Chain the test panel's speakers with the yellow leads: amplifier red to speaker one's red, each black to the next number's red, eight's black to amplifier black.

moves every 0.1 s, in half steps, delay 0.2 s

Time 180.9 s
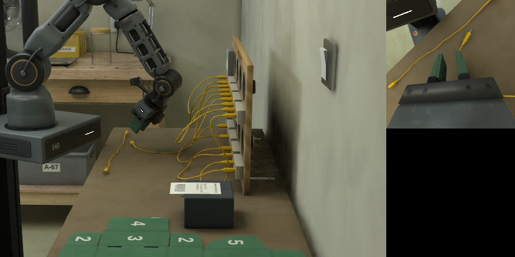C514 R457617737453569555572494569023e434511714

R504508515526562524500
R501514518519544517500
R497516521510524511500
R496512515503510506500
R499504504
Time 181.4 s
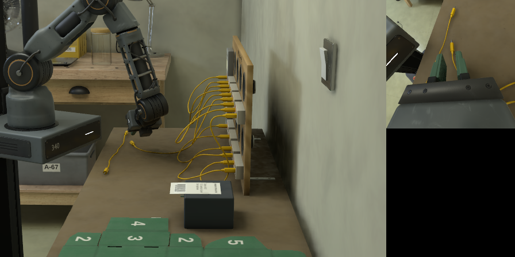C514 R458619742472550582595500532023e439516706

hold
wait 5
R502498498
hold
R500500500
hold
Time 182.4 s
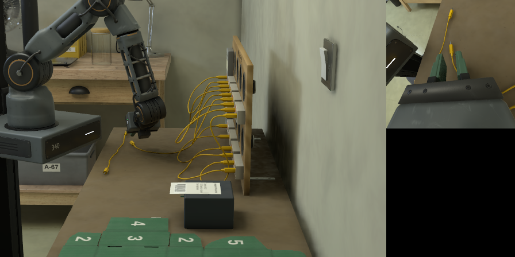C514 R458619741472550582595500532023e439517706

R496506511
R488514528
R482522541500498500500
R481530548
R484534541500498500500
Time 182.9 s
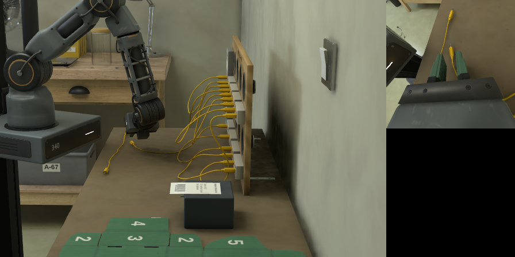C514 R456622747472550582595500533023e441518710

R489536530
R495530519
R497522509
R498514502
hold
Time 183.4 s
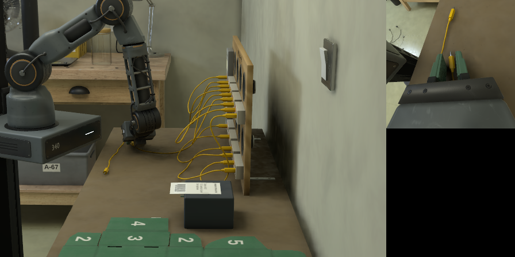C514 R453631754471550582594500533023e446524715

hold
R500504500500500500477
hold
hold
hold
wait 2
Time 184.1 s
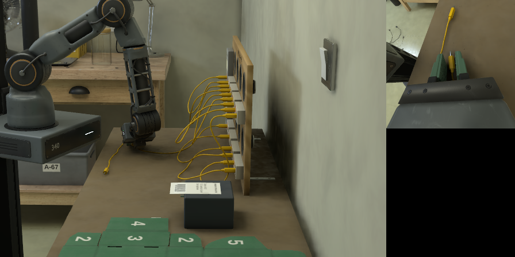C514 R453631754471549582594500533013e446525714

hold
hold
R500486500
R502466498500504500500
R506440489503516504500
R513422478507532507500
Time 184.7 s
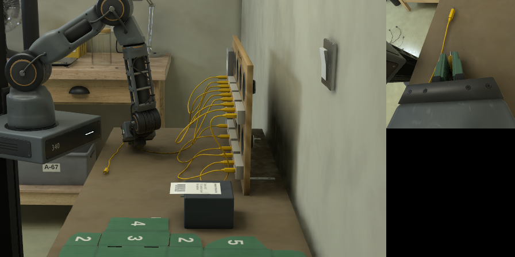C514 R453628754472550582595500532011e444522714

R521422464512550510500
R527430453514562512500
R530436445518568511500
R531442442520570511500
R533448440522570511500
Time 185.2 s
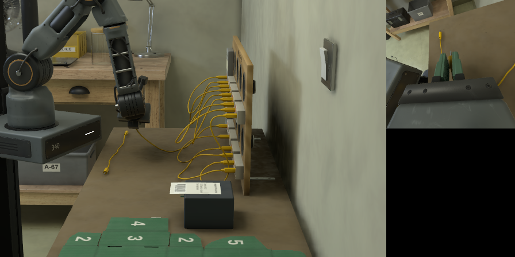C514 R460606742517537591597509478011e429508704

R539460437522568511500
R547484440520568513500
R552512447519568517500
R550544458516564526500
R545568466513560530500
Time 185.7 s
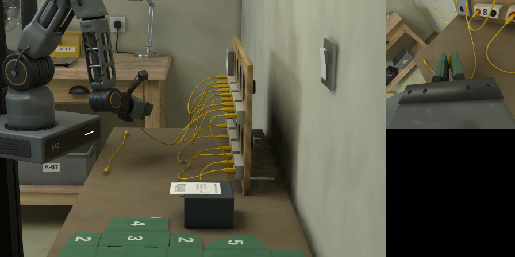C514 R471601727563527573568528432011e423505698

R542572469509558529500
R543564465506558527500
R557548461505554521500
R577530459504548514500
R599516472503532506500
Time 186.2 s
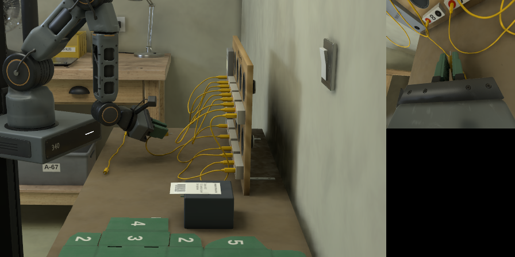C514 R484617716585540535514547413011e434513702

R616508488500514502500
R617502498
R606500501
R580498504
R555498503
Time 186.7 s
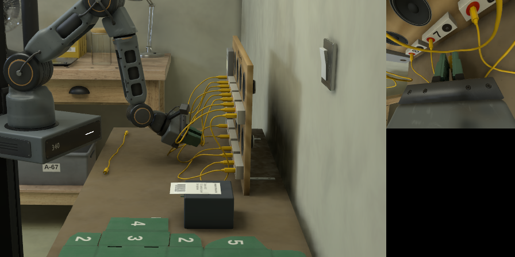C514 R515618712588542522499548412011e440518706

R529500503
R509500503500500500500
hold
hold
R510500500
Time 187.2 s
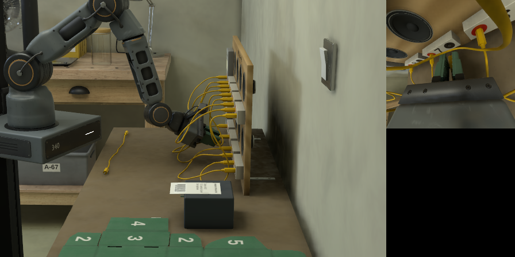C514 R520618712588542522499548412011e442520707

R518500501
R518500501
R514502500
R514500498
R514498500
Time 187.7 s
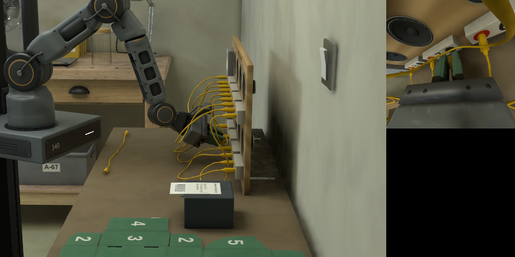C514 R524618712588542522499548412011e443522707

hold
hold
R504498499
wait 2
R512498498
R522498499
